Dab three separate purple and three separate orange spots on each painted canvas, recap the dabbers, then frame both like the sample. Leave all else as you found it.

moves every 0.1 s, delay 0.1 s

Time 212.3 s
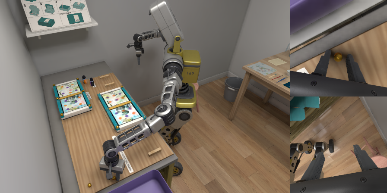C539 R481707620500600500493500600066e537657665 L458734370498599488402500519035e520658408

hold
L500499500500500500465
hold
L500500500
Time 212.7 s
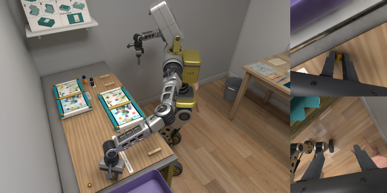C539 R481707620500600500493500600066e537657665 L458734370498599488402500519017e520658408

hold
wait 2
L500494500
L500486500
L500474501
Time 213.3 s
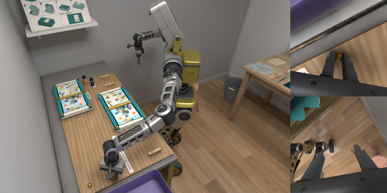C539 R481707620500600500493500600066e537657665 L458732370498599488402500519017e521657408

L499466503500501500500
L497468511500504500500
L493476523501509499500
L489486536501514499500
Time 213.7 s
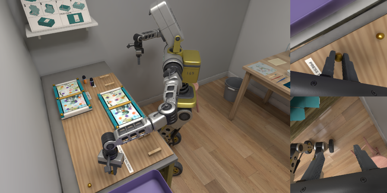C539 R481707620500600500493500600066e537657665 L457719373497599488403500524017e525654407

L486495546501518499500
L485500551501520498500
L484501552502521498500
L484501552502521499500
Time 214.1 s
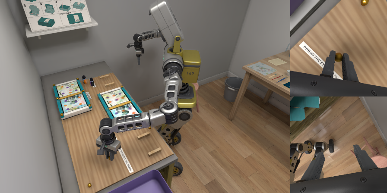C539 R481707620500600500493500600066e537657665 L451717393497599490413502549017e523654407

L484500552502521499500
L484500553502521499500
L484501553501521499500
L485501552501521499500
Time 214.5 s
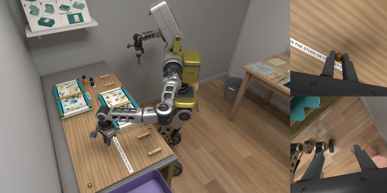C539 R481707620500600500493500600066e537657665 L444717414496600494431501572017e518657408

L484500552502521500500e476507509
L484500552502521500500
L484500552501521500500
L484501552501521500500
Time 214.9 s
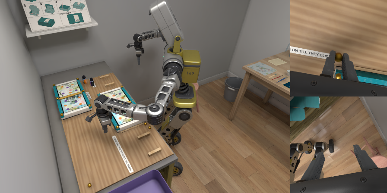C539 R481707620500600500493500600066e537657665 L436717440495600497461500592017e504662414

L484500552501521500500
L485500552501520501500
L485500552501520501500
L484500552501521501500
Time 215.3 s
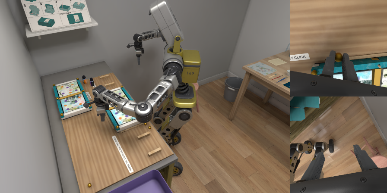C539 R481707620500600500493500600066e537657665 L429717463494600500492499600017e490666424

L484501552501521501500
L484500552501521501500
L484500552501521502500
L485500552501521502500
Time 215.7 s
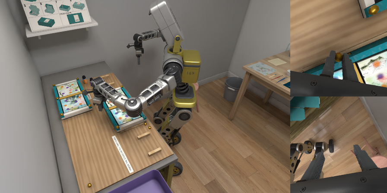C539 R481707620500600500493500600066e537657665 L422717486493600504524498597017e478669438

L485500552501521502500
L484500552501520502500
L484500552501520502500
L485500550500520502500
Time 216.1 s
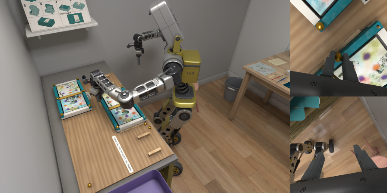C539 R481707620500600500493500600066e537657665 L415717509493599507553498585017e468669456

L486500546500518503500
L490500534501514502500
L494500521501509501500
L497499509
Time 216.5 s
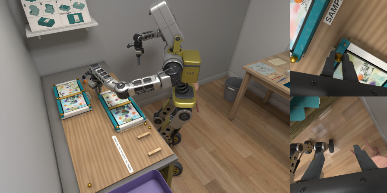C539 R481707620500600500493500600066e537657665 L409717526492599509572499569017e464667471

hold
L500500500
hold
hold
hold
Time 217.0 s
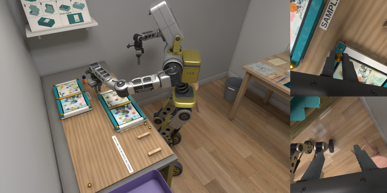C539 R481707620500600500493500600066e537657665 L409717528492599510574499568017e464667471

L499503503
L499506505499500501500
L499510507
L498511506
L498511504
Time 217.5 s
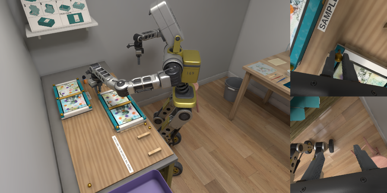C539 R481707620500600500493500600066e537657665 L408720530491599509574500568017e464668475

L499510501
L500507500
L500504499
L500502500
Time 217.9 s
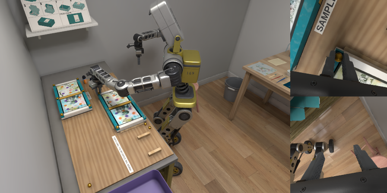C539 R481707620500600500493500600066e537657665 L408724530491599509574501568017e464670475

hold
hold
L500500500500500500510
L500500500500500500507
hold
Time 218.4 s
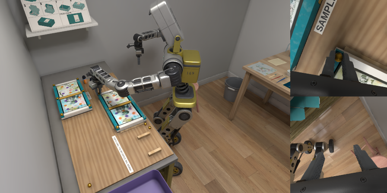C539 R481707620500600500493500600066e537657665 L408724531491599509574501568027e464670475

hold
L500498500499500499500
L501494499496500496500
L501491500494500495500
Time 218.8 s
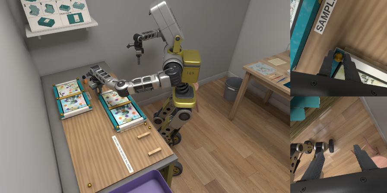C539 R481707620500600500493500600066e537657665 L408724530493599507573500568024e464669477

L500490500494500495500
L501492500496500496500
L501496500498500498500
hold
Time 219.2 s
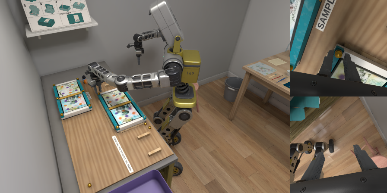C539 R481707620500600500493500600066e537657665 L408720530499600500574500568024e463665483

hold
L500500500500500500476
hold
hold
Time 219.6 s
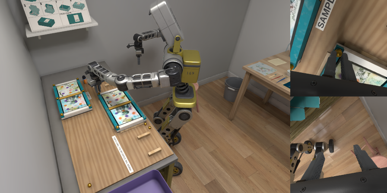C539 R481707620500600500493500600066e537657665 L408720530500600500574500568000e463665483

hold
L500502500
L500504500
L500508500
L500511500
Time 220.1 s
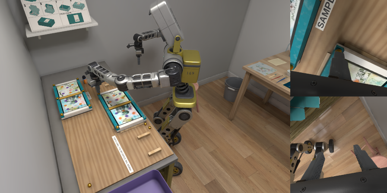C539 R481707620500600500493500600066e537657665 L408721530500600500574500568000e463666484

L500514500
L500517500
L500519500
L500519500
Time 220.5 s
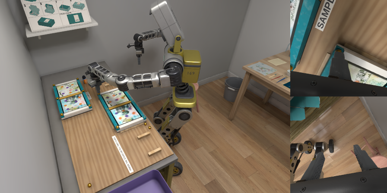C539 R482706620500600500493500600066e537657665 L408721530499600500574501568000e464666484

L500519500
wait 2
L500513500
L500505500
L500490500
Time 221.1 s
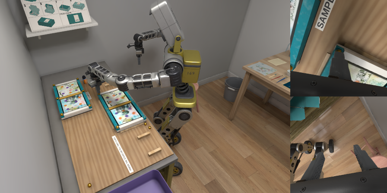C539 R481707620500600500493500600066e537657665 L408721530500600500574501568000e463666484

L500475498
L501468488499497501500
L502475475499493502535
L503487462498489502500
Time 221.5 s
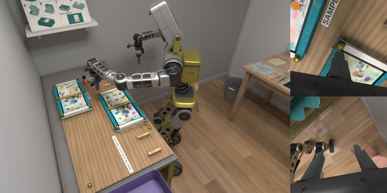C539 R481707620500600500493500600066e537657665 L409711525498600499570502571016e463662477

L505495451497486503500
L506499447497485503500
L506500446498485503500
L506501446498485504500
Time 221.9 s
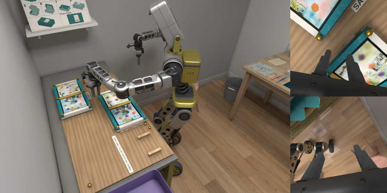C539 R481707620500600500493500600066e537657665 L411709502494600494553508585035e467662456

L506501445498485504500
L506500446498485504500
L506500446498485504500
L506500446498485504500
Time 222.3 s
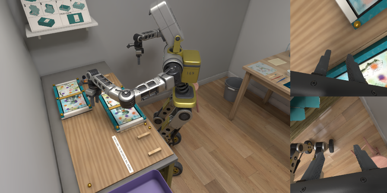C539 R481707620500600500493500600066e537657665 L414709478489599489531514594035e476663439

L506500446498485504500
L506500446498485505500
L506500446499485505500
L506500446499486505500
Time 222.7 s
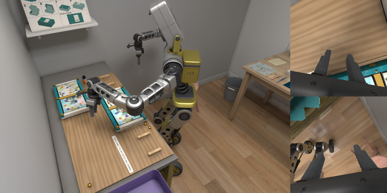C539 R481707620500600500493500600066e537657665 L417709454485598484507517598035e487662426

L505500446499486505500
L505500446499485506500
L506500446499485506500
L506499447499486506500
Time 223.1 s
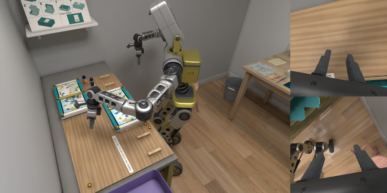C539 R481707620500600500493500600066e537657665 L420709430481596479484518597035e498660417

L506499447500486506500
L506500446500486507500
L506500445500486507500
L506499446500486507500
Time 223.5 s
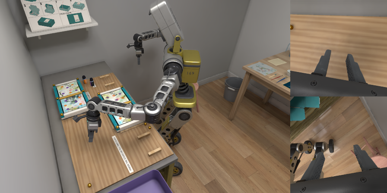C539 R481707620500600500493500600066e537657665 L423709406477594474462515591035e508659412

L506499447500486507500
L506500446500486507500
L506500446501486508500
L506500446501486508500
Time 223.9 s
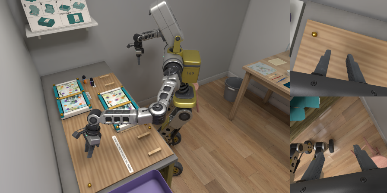C539 R481707620500600500493500600066e537657665 L426709383472591470441509581035e513658410

L505500448501486507500
L504506455501488507500
L504514464500491506500
L502524478500495503500
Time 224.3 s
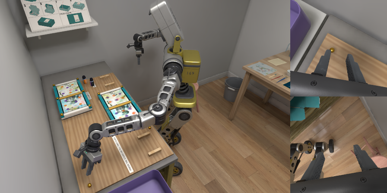C539 R481707620500600500493500600066e537657665 L428711364469589466428502570035e512658410

L500531491500498501500
L500527498
L501518500
L501508500
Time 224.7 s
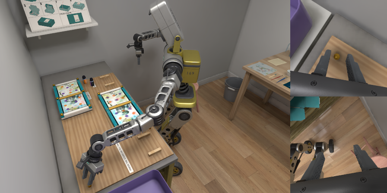C539 R481707620500600500493500600066e537657665 L429722360469588465426500567035e509662412

hold
L499500501
hold
hold
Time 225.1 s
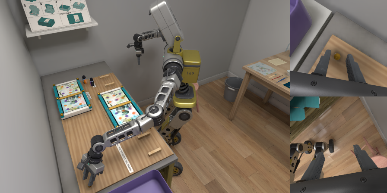C539 R481707620500600500493500600066e537657665 L429723360469588465426501567035e509663412

hold
L500504500e501497501
L500508500
L499512499500500501500
L499517500
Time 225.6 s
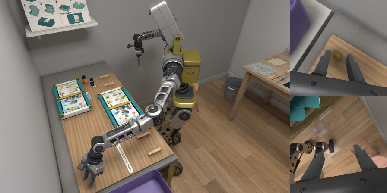C539 R481707620500600500493500600066e537657665 L428725360469588465426500567035e508663412

L500517499
L500514499
L500510500
L500505500
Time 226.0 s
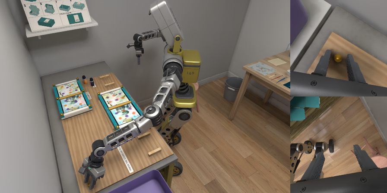C539 R481707620500600500493500600066e537657665 L428732360468588465426500568035e506666414

L500502500
hold
hold
L500500500500499500465
hold
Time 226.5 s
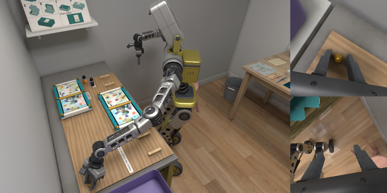C539 R481707620500600500493500600066e537657665 L428733360468588465426500567035e506666414

hold
hold
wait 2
L500494500
L500486500
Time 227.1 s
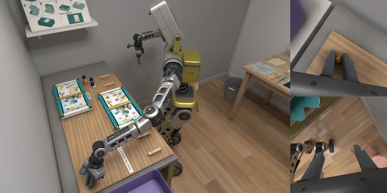C539 R481707620500600500493500600066e537657665 L428733360468588465426500567017e506665414

L500474501500501500500
L500467504501502499500
L501470515501506498500
L501479528501510497500
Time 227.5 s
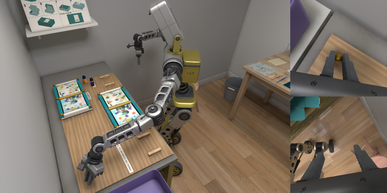C539 R481707620500600500493500600066e537657665 L428721361468589466427500569017e511660411

L501489541502515496500
L501496552502520495500
L502500556502522495500
L502501557503522495500
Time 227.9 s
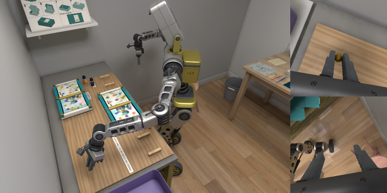C539 R481707620500600500493500600066e537657665 L429717381467591476447503585017e518657409

L502502557503522496500
L502502558503523497500
L502501558502523498500
L502500557502522499500
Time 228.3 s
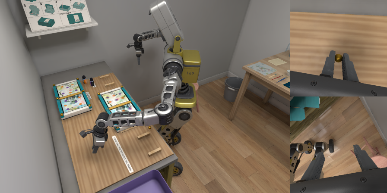C539 R481707620500600500493500600066e537657665 L429717406466594491479502598017e520656408

L502500557503522499500
L502500557503522500500
L502500557502522501500
L502500557502523501500
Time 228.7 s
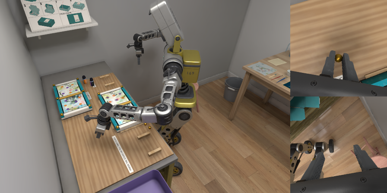C539 R481707620500600500493500600066e537657665 L430717431466594505512499599017e517657409

L502500557502523502500
L502500557503522503500e485504505
L502499556503521504500
L502498556502521505500
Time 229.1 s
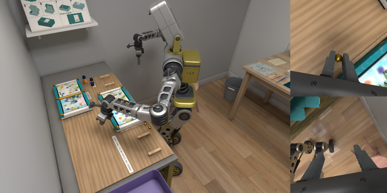C539 R481707620500600500493500600066e537657665 L431717456466592520545497589017e511660411

L503500555502521505500
L502500550502519505500
L501499537502514504500
L501499523502509503500
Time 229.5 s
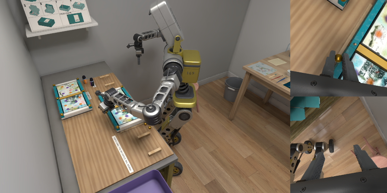C539 R481707620500600500493500600066e537657665 L431717479468589532570499572017e503664415

L501500510
L500500503500501500500
hold
hold
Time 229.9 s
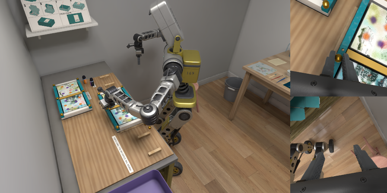C539 R481707620500600500493500600066e537657665 L432717484468588535574500568017e502665415

L499501503
L499503506
L498506511
L497508513
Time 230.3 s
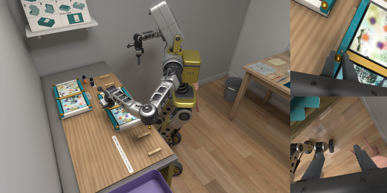C539 R481707620500600500493500600066e537657665 L431718485468588535574500568017e500666417

L497509511
L499509506
L500509502
L500508501
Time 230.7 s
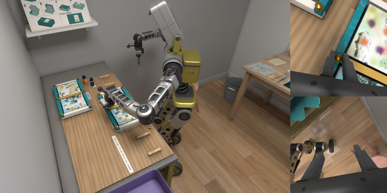C539 R481707620500600500493500600066e537657665 L430721489468588535574500568017e498668419

L500505501
L500503500
hold
hold
L500501500500500500510
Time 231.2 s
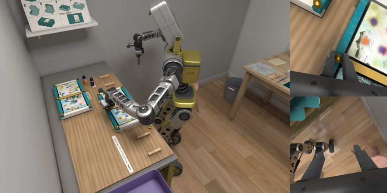C539 R481707620500600500493500600066e537657665 L430723490468588535574500568017e498669419

L500501500500500500506
hold
hold
L500499500497500498500e494496503
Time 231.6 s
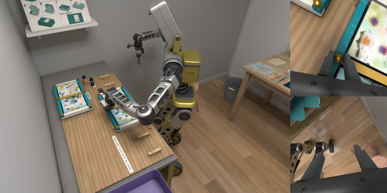C539 R481707620500600500493500600066e537657665 L430724490468588535574500568023e498669419

L500498499492500493500
L500496499486500487500
L501495499481500482500
L501493499480500482500
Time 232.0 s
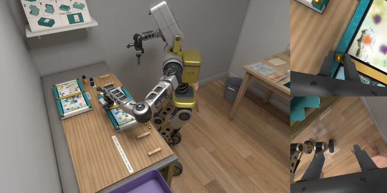C539 R481707620500600500493500600066e537657665 L430722489481596521574500568023e487667426

L501493499483500486500
L502496499489500491477
L501498499
L500500499499500499500
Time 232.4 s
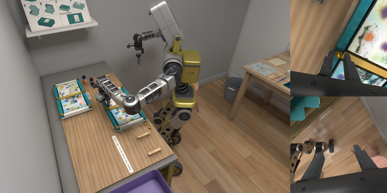C539 R481707620500600500493500600066e537657665 L431720489500600500574500568005e479665435

hold
hold
L500504500
L500508500
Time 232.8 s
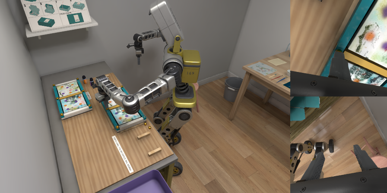C539 R481707620500600500493500600066e537657665 L431720489500600500574500568000e479666435

L500511500
L500513500
L500516500
L500518500
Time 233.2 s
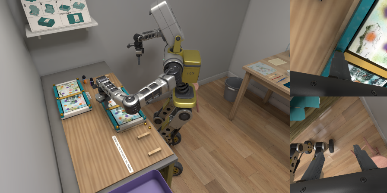C539 R481707620500600500493500600066e537657665 L431721489499600500574501568000e479666435

hold
L500519500
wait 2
L500513500
L500505500
